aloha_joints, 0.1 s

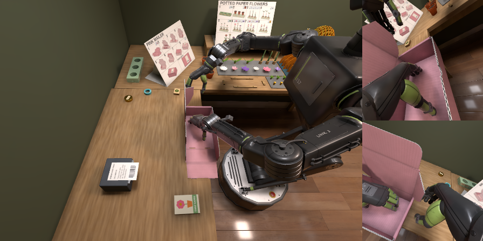R joints 58 50 -60 110 54 -65 62, 520 -148 931, -2 35 -94, 100 1 -2, 43, tips 15 18 124, 21 76 125, 4 76 125, -12 76 122, -28 79 109. L joints 80 25 -109 82 96 -29 -20, 500 4 795, 2 -2 -100, -32 95 -3, 96, tips 15 13 123, 21 -106 124, 5 -104 124, -13 -106 122, -28 -104 102. Torso joints 407. Base. Camera 619 548 1533, -2 -63 -77, -100 0 2
[1.394, 0.433, -1.897, 1.439, 1.680, -0.503, -0.357, 1.00, 0.015, 0.013, 0.123, 0.021, -0.106, 0.124, 0.005, -0.104, 0.124, -0.013, -0.106, 0.122, -0.028, -0.104, 0.102, 1.014, 0.865, -1.039, 1.914, 0.934, -1.137, 1.080, 0.45, 0.015, 0.018, 0.124, 0.021, 0.076, 0.125, 0.004, 0.076, 0.125, -0.012, 0.076, 0.122, -0.028, 0.079, 0.109, 0.407, 0.000, 0.000, 0.000]

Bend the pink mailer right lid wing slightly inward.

[1.380, 0.403, -1.912, 1.398, 1.689, -0.538, -0.363, 0.99, 0.015, 0.012, 0.123, 0.021, -0.106, 0.124, 0.003, -0.110, 0.127, -0.013, -0.106, 0.122, -0.028, -0.104, 0.102, 0.992, 0.838, -1.043, 1.958, 0.919, -1.104, 1.177, 0.46, 0.015, 0.017, 0.124, 0.021, 0.076, 0.125, 0.004, 0.077, 0.125, -0.012, 0.076, 0.122, -0.027, 0.079, 0.109, 0.406, 0.000, 0.000, 0.000]
